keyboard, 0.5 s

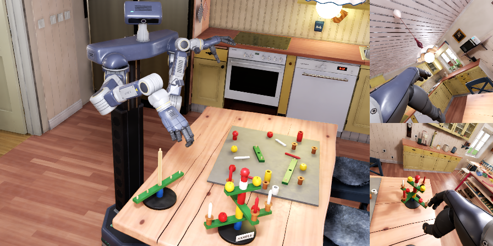R 28 709 1226, 25 95 17, 57 0 -82, 44, tips 15 18 124, 24 76 126, 6 77 125, -10 40 66, -22 39 60. L 238 584 1926, 74 64 21, -62 77 -17, 96, tips 15 12 123, 21 -106 124, 4 -106 125, -13 -107 122, -28 -104 102. Base. Camera 1063, 2 46 89, 100 -4 0

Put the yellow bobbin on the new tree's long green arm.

R> d104 f26 w38 i5 e11 l8
